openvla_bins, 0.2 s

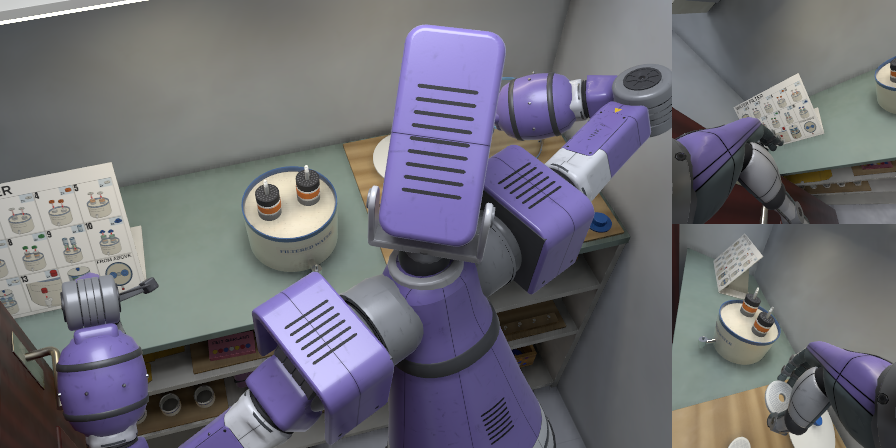R 168 -111 1479, 2 62 78, -85 -40 35, 43, tips 16 17 124, 24 75 126, 6 75 125, -10 41 58. L -380 158 1164, 3 63 78, 61 61 -51, 96, tips 15 12 123, 21 -106 124, 4 -106 125, -13 -107 122. Base. Camera 1307, -3 -63 -78

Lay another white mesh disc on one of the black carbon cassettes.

114 125 127 129 127 126 76 128 128 128 128 128 128 128 128 128 128 128 128 128 128 128 128 128 128 255 128 128 128 128 128 128 128 128 128 128 128 128 128 128 128
